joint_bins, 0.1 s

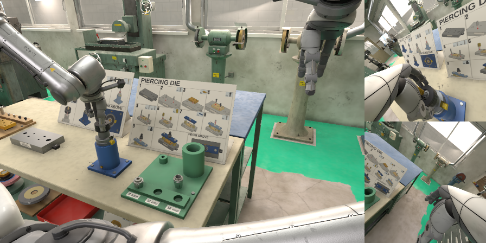R joints 81 92 -35 86 -88 96 -164, 545 -442 1250, 0 0 -100, 100 0 0, 104, tips 9 -10 133, 25 112 135, 7 113 135, -11 113 131. L joints 135 51 -123 130 90 -74 141, 565 156 1029, 0 -1 -100, -67 -74 1, 56, tips 13 -15 134, 26 -87 135, 7 -87 135, -11 -44 71. Torso joints 624. Base. Camera -2 -413 1400, 81 38 -44, 41 -91 -3

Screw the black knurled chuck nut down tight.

128 128 128 128 128 128 128 255 128 128 128 128 128 128 128 128 128 128 128 128 126 118 130 110 156 115 150 138 128 128 128 128 128 128 128 128 128 128 128 128 128 128 128 128
